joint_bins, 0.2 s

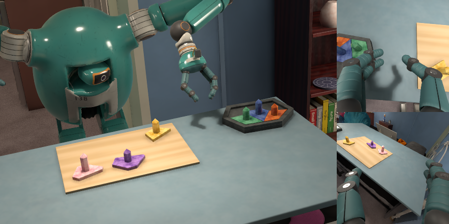R joints -65 55 89 143 159 -23 12, 347 -364 226, 84 44 -31, 53 -79 31, 126, tips 0 -75 146, 12 74 147, -12 74 147. L joints 146 101 -115 135 -121 61 -15, 534 300 116, 68 3 -73, 3 -100 -1, 37, tips 0 27 146, 12 -27 147, -12 -26 147. Torso joints 360. Base. Camera 2001 -224 799, -87 24 -43, 30 95 -9

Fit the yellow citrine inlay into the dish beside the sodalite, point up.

128 128 128 128 128 128 128 255 128 128 128 128 128 128 128 128 128 124 139 130 129 139 97 82 76 128 128 128 128 128 128 128 128 128 128 128 128 128
